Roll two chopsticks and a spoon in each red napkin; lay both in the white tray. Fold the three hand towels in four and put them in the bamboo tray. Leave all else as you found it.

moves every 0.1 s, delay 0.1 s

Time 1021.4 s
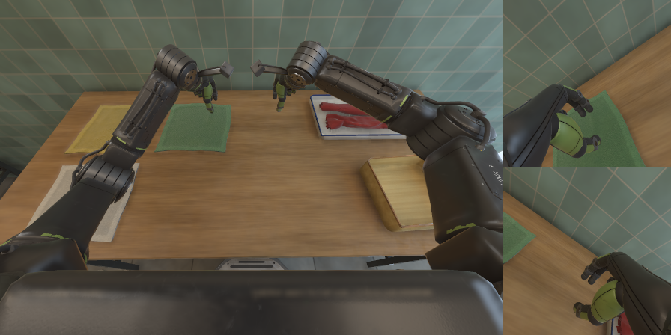C557 R527599377494600507499493600040t515519624i524574625m506574625r490541566l479539559e597563306 L472598378507600507501507400041t515481624i524426625m506425625r490460566l478461560e426590300 E500557

B499558501
B500555501
B500551500
B500547500
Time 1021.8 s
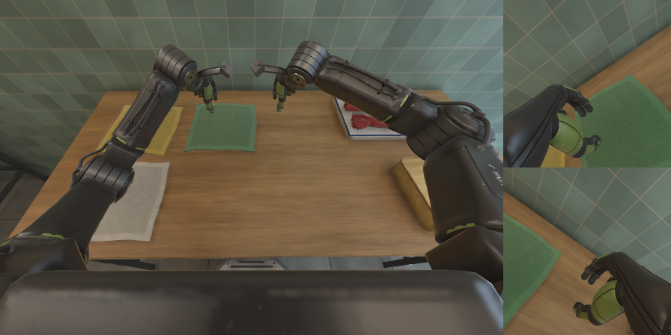C557 R527599377494600507499493600040t515519624i524574625m506574625r490541566l479539559e597563306 L472598378507599507501507400041t515481624i524426625m506425625r490460566l478461560e426590300 E500557

B500542500
B500537500
B500532500
B500527501
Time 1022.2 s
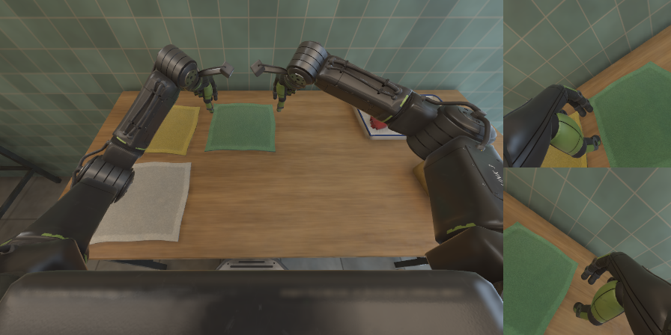C557 R527599377494600507499493600040t515519624i524574625m506574625r490541566l479539559e596563306 L472598378507600507501507400041t515481624i524426625m506425625r490460566l478461560e425590300 E500557

B499521501
B499515500
B500509500
hold
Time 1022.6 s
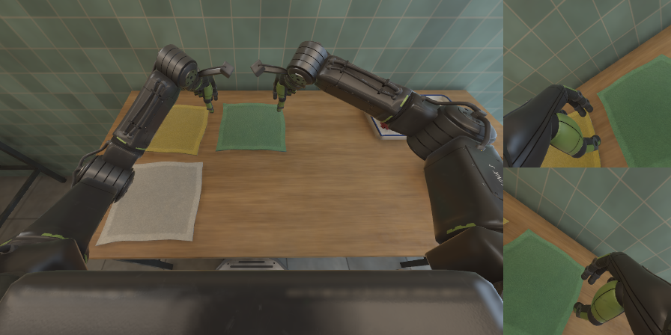C557 R528599377494600507499493600040t515519624i524574625m506574625r490541566l479539559e595563306 L472598378507599507501507400041t515481624i524426625m506425625r490460566l478461560e424590300 E500557

hold
hold
hold
hold
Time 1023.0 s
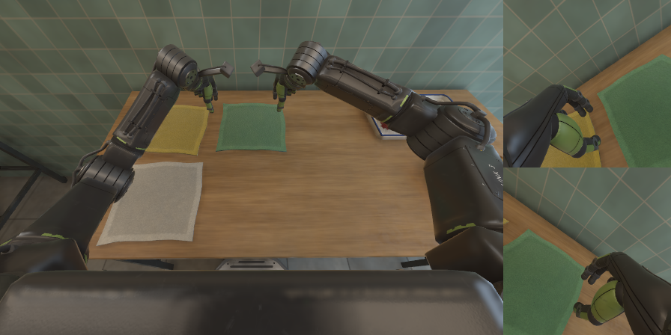C557 R527599377493600507499493600040t515519624i524574625m506574625r490541566l479539559e593563306 L472598378507600507501507400041t515481624i524426625m506425625r490460566l478461560e422590300 E500557

hold
R500506501t500496500i500503500m500504500 L502506501t500503500i500496500m500497500
R502513504499500500500 L505513504499500501500
R503518505498500499500t500497500 L507517506498500501500
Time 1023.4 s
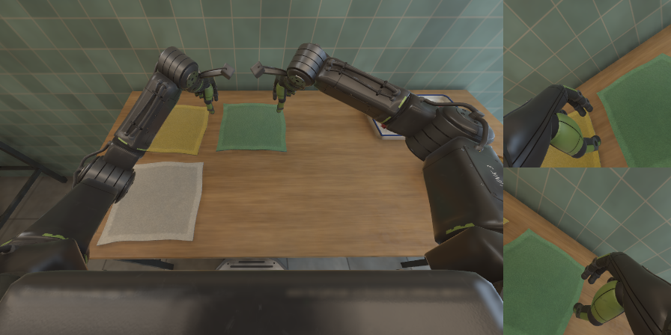C557 R527601377494600507499493600044t515517624i524576625m506576625r490541566l479539559e593564306 L473600378506600507501507400044t515482624i524424625m506424625r490460566l478461560e423591300 E500557

R503518506 L507518506m500499500
R502520506499501499500 L507520506499501500500
R502520505498501499500 L506521506498501501500
R502520505 L506521506
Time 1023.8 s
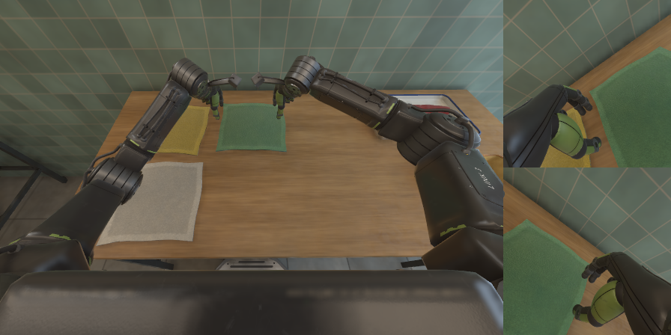C557 R528610380495600504500496600047t515516624i524577625m506578625r490541566l479539559e591567306 L476609381506600504500504400047t515484624i524422625m506422625r490460566l478461560e426592299 E500557

R502521506499500500500 L507520506499500501500
R502520506499500499500 L507520506498500501500
R502519505498500499500 L507519506
R502517505 L506517505499501500500
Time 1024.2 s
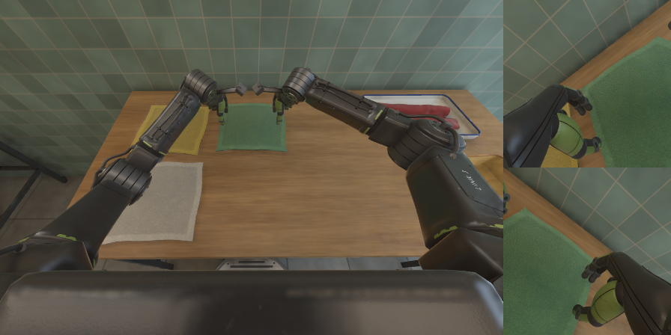C557 R529620383496600501500499600047t515516624i524577625m506578625r490541566l479539559e588571306 L479619384504600501500501400047t515484624i524422625m506422625r490460566l478461560e431594300 E500557

R501514504e494503502 L504514504
R501508501500500500500 L503507502499500500500
hold
R500498499
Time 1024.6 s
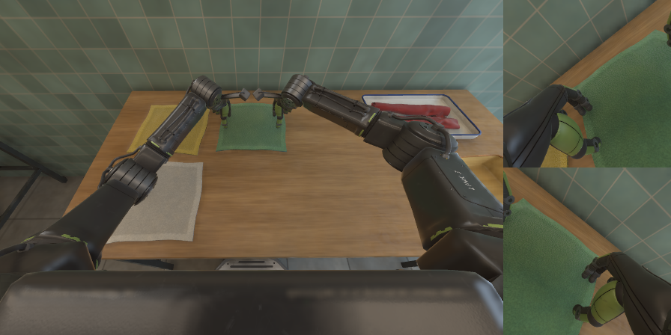C557 R530625384496600500500500600047t515516624i524577625m506578625r490541566l479539559e587572306 L480624386504600499499499400047t515484624i524422625m506422625r490460566l478461560e434594300 E500557

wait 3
R500499499 L499499499
hold
hold
L500499499
hold
hold
R500501499 L500501499
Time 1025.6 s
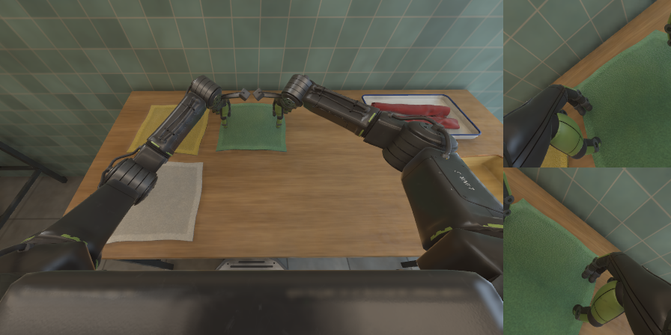C557 R530625384496600500500500600047t515516624i524577625m506578625r490541566l479539559e587573306 L480624386504600499499499400047t515484624i524422625m506422625r490460566l478461560e434594300 E500557

R500504499500501499500 L500504499501500501500
R500505499 L500505499
R500505499 L500505499
R500505499 L501505499
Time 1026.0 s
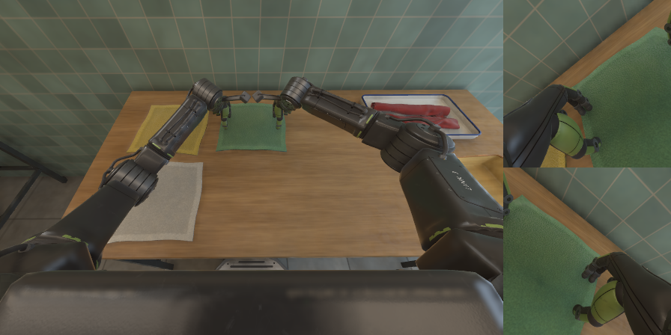C557 R530627385497600500501500600047t515516624i524577625m506578625r490541566l479539559e586573306 L480626386503600500499500400047t515484624i524422625m506422625r490460566l478461560e434595300 E500557

R500505499 L501505498
hold
L500500499
R500498499
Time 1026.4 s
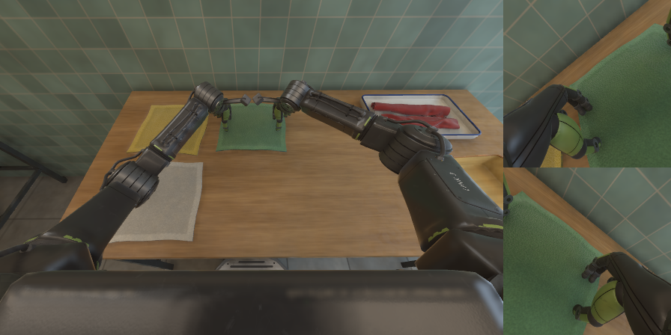C557 R530629385497600500501500600047t515516624i524577625m506578625r490541566l479539559e586574306 L481628386503600500499500400047t515484624i524422625m506422625r490460566l478461560e434596299 E500557

hold
R500499499
R500500499 L500500499
R500501499 L500501499
R500502499 L500502498
R499502499 L500502498
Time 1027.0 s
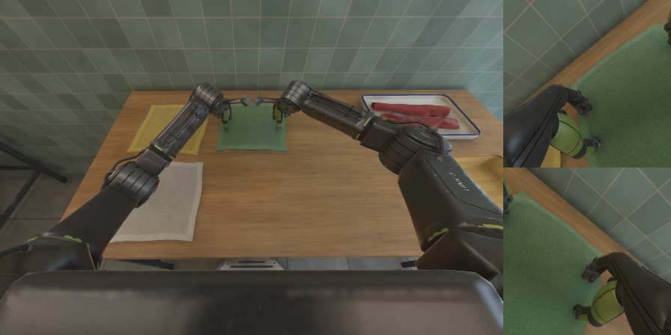C557 R530630385497600500501500600047t515516624i524577625m506578625r490541566l479539559e586575306 L481628386503600500499500400047t515484624i524422625m506422625r490460566l478461560e434596299 E500557

R499502499 L500502499
R500502499 L500502499
R500502499
R500502499 L500502499t501501500
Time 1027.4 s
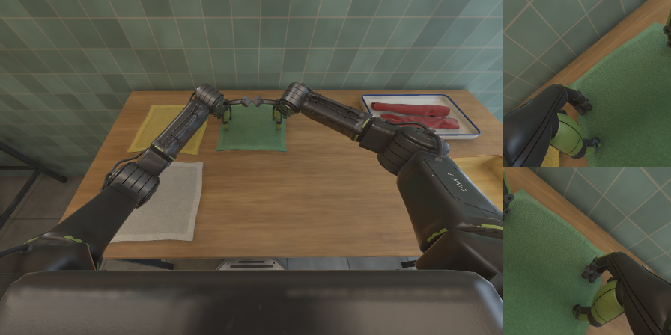C557 R530631385497600500501500600047t515516624i524577625m506578625r490541566l479539559e585575306 L481629387503600500499501400047t514484624i524422625m506422625r490460566l478461560e435596299 E500557

hold
hold
Rt500506500i500495500m500495500 Lt501495500i500505500m500504500
hold
R500501499i500495500m500495500 Li500505500m500505500
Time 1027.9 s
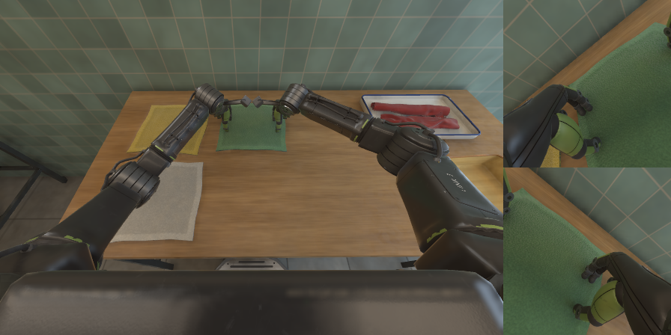C557 R530632385497600500501500600042t515518624i524575625m506576625r490541566l479539559e585576306 L481629387503600500499500400044t515483624i524424625m506424625r490460566l478461560e435596299 E500557

R500502499t500504500i500495500m500495500 Lt500496500i500505500m500504500
Rt500504500i500495500m500495500 L499503499t500496500i500505500m500504500
R500502499t500504500i500495500m500495500 Lt500496500i500505500m500504500
Rt500505500i500495500m500495500 Lt500495500i500506500m500504501
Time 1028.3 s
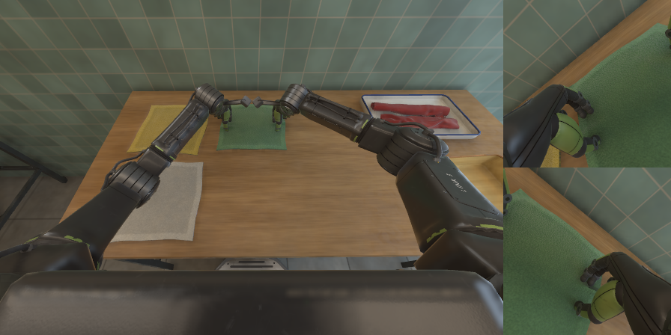C557 R530632385497600500501500600032t515522624i524569625m506570625r490541566l479539559e585576306 L481629387503600500499501400036t515481625i524430626m506429625r490460566l478461560e435596300 E500557

Rt500505500i500495500m500495500 Lt500495500i500506500m500504501
R500503499t500505500i500495500m500495500 Lt500494500i500506500m500505500
Rt500506500i500495500m500495500 Lt500494500i500506500m500505500
Rt500506500i500494500m500495500 Lt500494500i500506500m500505500
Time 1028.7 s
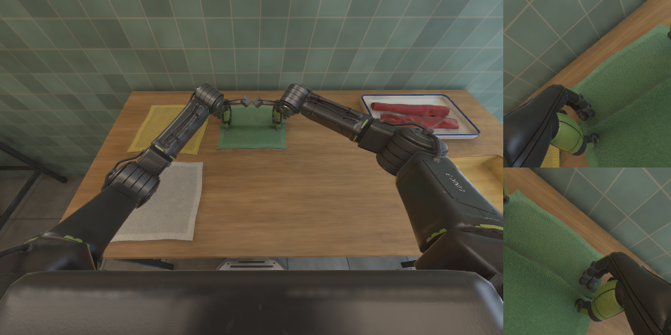C557 R530632385497600500501500600022t515526625i524563626m506564625r490541566l479539559e585576307 L481629387503600500499501400026t515477625i524437626m506435625r490460566l478461560e435596300 E500557

R500502499t500506500i500494500m500495500 L499502499t500493499i500507499m500505500
Rt500507499i500494499m500495500 Lt500493499i500507499m500505500
Rt500507499i500494499m500495500 L500503499t500494500i500506500m500505500
Rt500507499i500495500m500495500 Lt500495500i500505500m500505500
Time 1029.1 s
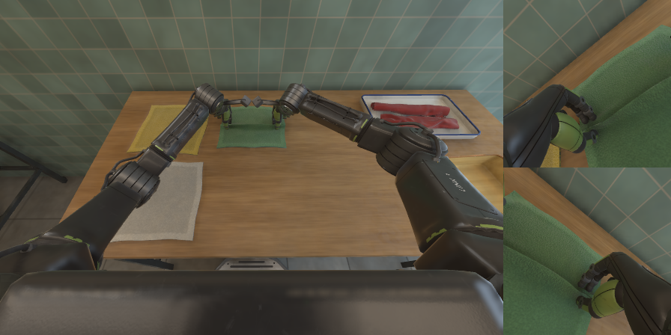C557 R530632385497600500501500600010t515531625i524556625m506557625r490541566l479539559e585576307 L481629387503600500499500400013t515471624i524444625m507442625r490460566l478461560e435596300 E500557

Ri499495500m500496500 Lt500494500i499506500m500505500
Rt500501500i499494500m500495500 L499503498t501492500i499507499m500505500
Ri499494499m500495500 Lt500492499m500506499
Ri500494499m500495500 Lt500495499m500507500
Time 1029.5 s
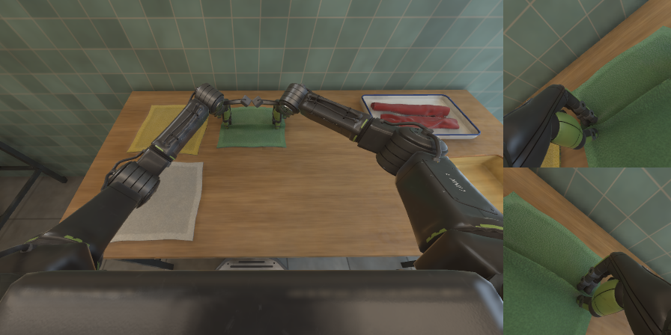C557 R530632385497600500501500600006t515531625i524551626m506552626r490541566l479539559e585576307 L481629387503600501499501400006t515469626i524450625m507446626r490460566l478461560e435596300 E500557

Rm500494500 Li500501500m499506500
Rt501512497i498496498m500497498 Lt501490498i499503499m499502499
Rt501519495i497494498m499495497r500500497l500501498 L499503498t501483496i498506498m499504497r500499498l501500498
Rt502524492i496491496m499493495l501500497 Lt502476492i497509496m499507495r500500497
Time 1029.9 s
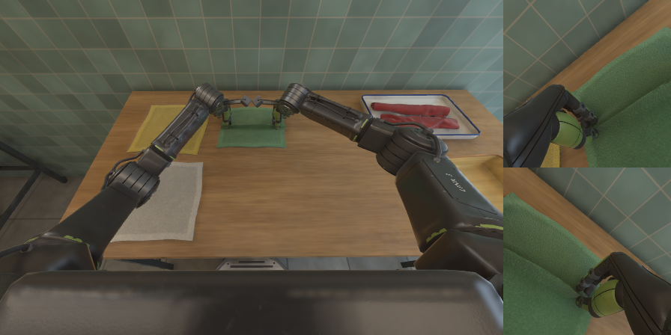C557 R530632385497600500501500600004t515531625i524550625m507550626r490541566l479539559e585576307 L481629387503600501499501400004t515469626i524451625m506449626r490460566l478461560e435596300 E500557

Rr500500497l501501497 Lt502476492i497509496m499508495r500500497l501500497
Ri497490496r500500497l501501498 Li497509496r500500497
Rl500500498 Lr500500497l500500498
Rr500500497l500500498 Lr500500497l500500498
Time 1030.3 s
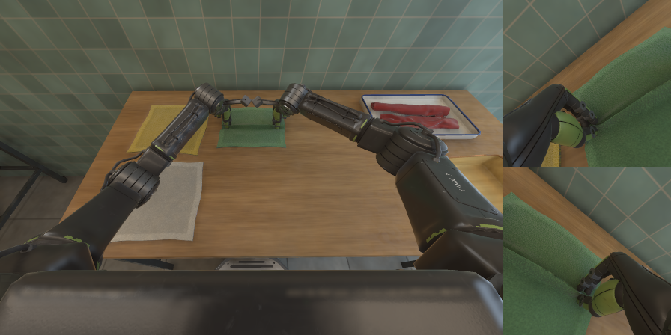C557 R530632385497600500501500600003t515533625i524550626m507550625r490541561l479540556e585576307 L481629387503600501499501400001t515466626i524452625m506450625r490460562l479461556e435596300 E500557

Rl500500498 Lr500500497l500500498
Rr500500497l500501498 Lr500500497l500499498
Rl500501498 Ll500499498
Rm498492496r499501498l500501498 Lr499499498l500499498
Ll500499498
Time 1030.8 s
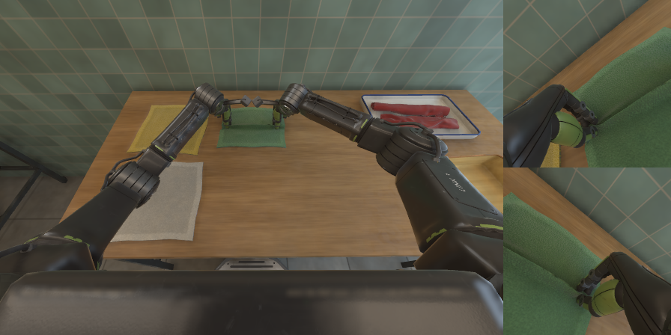C557 R530632385497600500501500600003t515532625i524550626m507550625r491540558l479541553e585576307 L481629387503600501499501400001t515466626i524452625m506450625r491460558l479460553e435596300 E500557

Rl500501499 Lr500499499
Rr500501499 Lr500498499l500499499
hold
Rr500502499 L499503499
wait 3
